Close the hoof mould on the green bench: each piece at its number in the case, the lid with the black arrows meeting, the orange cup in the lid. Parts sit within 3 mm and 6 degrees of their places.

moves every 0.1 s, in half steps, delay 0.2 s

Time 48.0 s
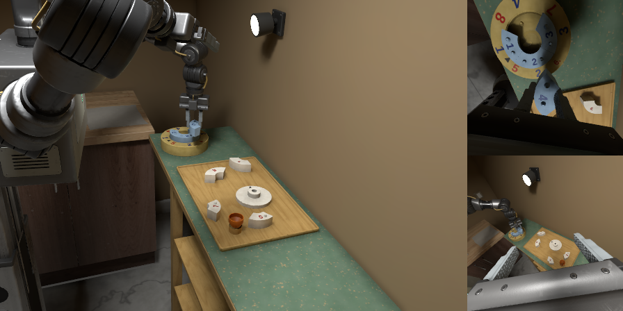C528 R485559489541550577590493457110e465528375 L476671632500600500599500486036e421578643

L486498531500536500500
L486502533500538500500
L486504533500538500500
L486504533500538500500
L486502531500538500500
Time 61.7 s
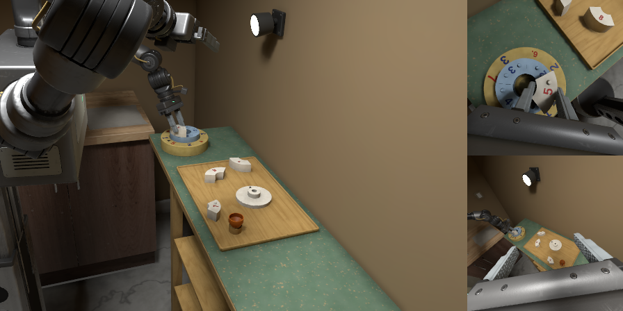C528 R485559489541550577590493457110e465528375 L461681642539589478452500412040e380588651

L500500500500500500513
hold
hold
hold
L498496499
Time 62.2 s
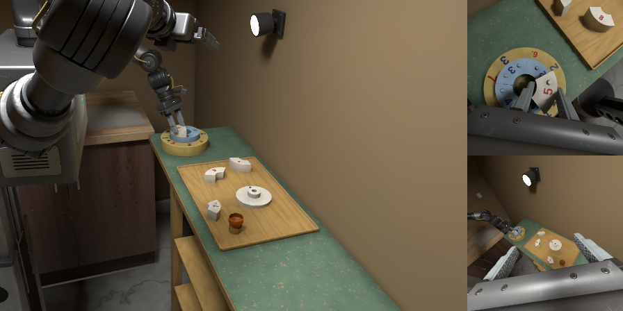C528 R484559489541550577590493457110e465528375 L461681642540589479452500412053e380588651

L498474499
L505450497502500501500
L530440484508498500500
L557448469515498500500
L581472456518496501500
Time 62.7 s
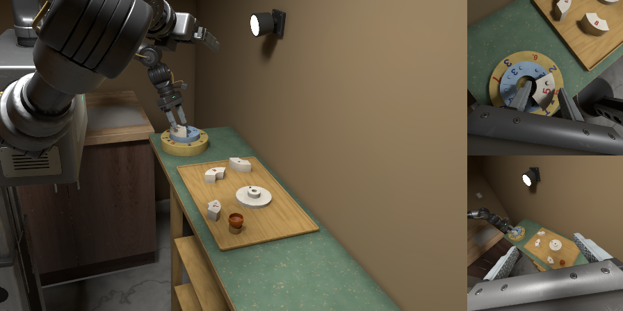C528 R484559489541550577590493457110e465528375 L463673641540590481453502412053e379587650

L596496448520496502500
L601512445518496501500
L599516444513496500500
L595516443506498500500
L595516441500500500500e614498464
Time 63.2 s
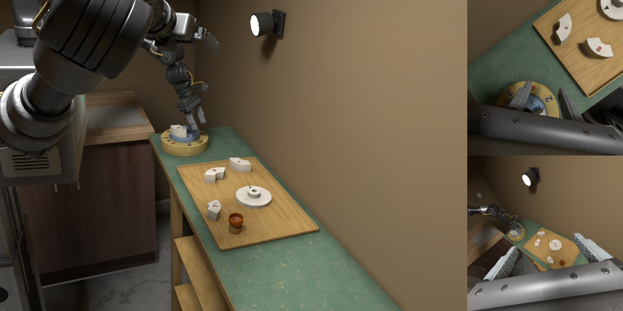C528 R485559489541550577590493457110e465528375 L487671628539592496455515412053e406583648

L597516438492502500500
L597516436485502500500
L596520439482504499500
L591524442480504498500
L571530453484502497500
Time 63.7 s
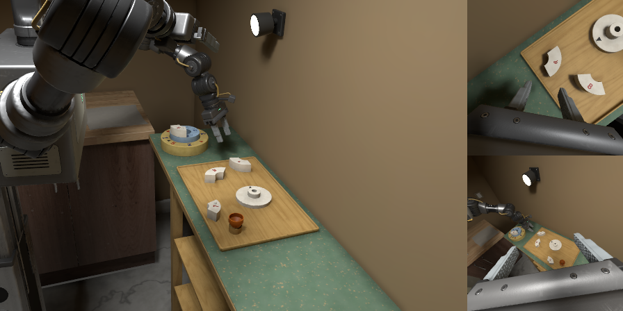C528 R485559489541550577590493457110e465527375 L513676612539591488454508412053e432586637

L550534465488502498500
L524534482
L507528496
L500516500
L499504502
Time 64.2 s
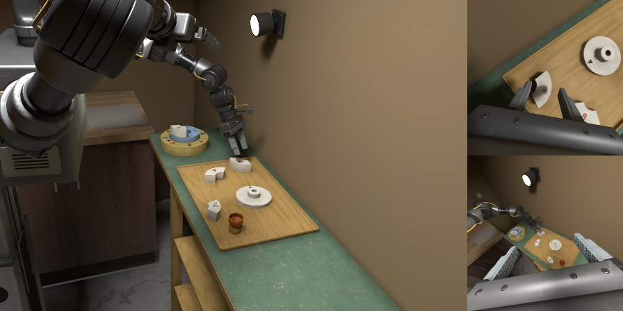C528 R485559489541550577590493457110e465527375 L524684604539590479453500412053e442593630

hold
hold
L500514500
L499530502498500499500
L498542501
L498544499
